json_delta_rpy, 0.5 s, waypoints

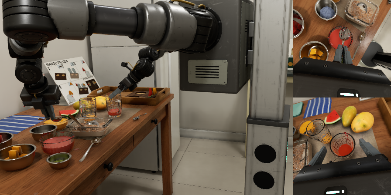R 616 -171 880, 75 18 -64, 24 -97 0, 104. L 549 324 916, 23 -46 -86, -88 -47 1, 6. Base. Camera -174 960 1178, 46 -86 -23, -88 -47 -4

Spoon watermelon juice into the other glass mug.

{"right": {"position": {"x": -23.3, "y": 44.2, "z": 50.0}, "rotation": {"roll": 0.2, "pitch": 0.3, "yaw": -12.5}}, "left": {"position": {"x": 0.5, "y": 0.6, "z": 0.6}, "grip": 0.00}}
